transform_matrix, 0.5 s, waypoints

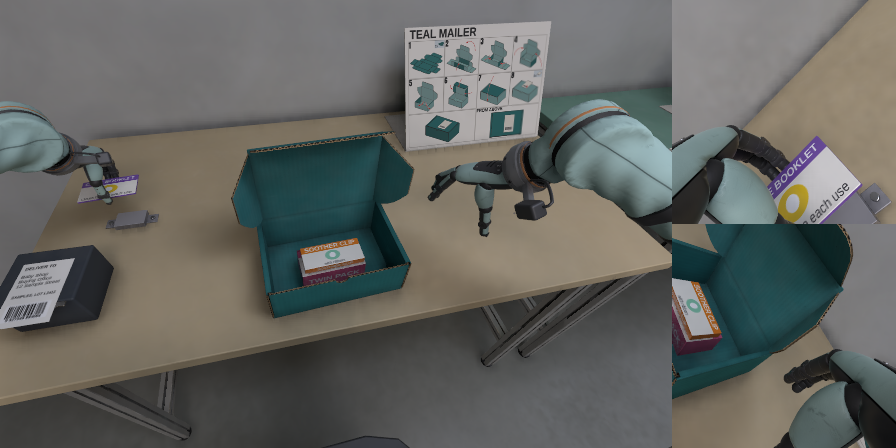R 430 -300 163, 0 0 -100, 90 43 0, 81, tips 13 -11 103, 18 89 104, 3 90 105. L 680 296 102, 1 0 -100, -100 -8 -1, 52, tips 13 -4 104, 18 -69 105, 4 -70 105. Base. Head -13 42. Camera 134 -19 527, 64 -17 -75, -22 -97 3
right matrix: -0.428 0.904 0.001 0.430 0.904 0.428 -0.001 -0.300 -0.002 0.000 -1.000 0.163; gripper: 0.081; thumb: 0.013 -0.011 0.103; index: 0.018 0.089 0.104; middle: 0.003 0.090 0.105
left matrix: 0.080 -0.997 0.006 0.680 -0.997 -0.080 -0.005 0.296 0.005 -0.005 -1.000 0.102; gripper: 0.052; thumb: 0.013 -0.004 0.104; index: 0.018 -0.069 0.105; middle: 0.004 -0.070 0.105
base: 0.000 0.000 0.000
head: -0.228 0.736

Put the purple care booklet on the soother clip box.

right matrix: -0.428 0.904 0.000 0.430 0.904 0.428 -0.003 -0.298 -0.003 -0.001 -1.000 0.163; middle: 0.004 0.090 0.105
left matrix: 0.080 -0.997 0.006 0.679 -0.997 -0.080 -0.005 0.299 0.005 -0.005 -1.000 0.101; gripper: 0.037; thumb: 0.013 -0.010 0.105; index: 0.018 -0.065 0.105; middle: 0.004 -0.068 0.105
base: -0.001 -0.005 0.002
head: -0.226 0.735
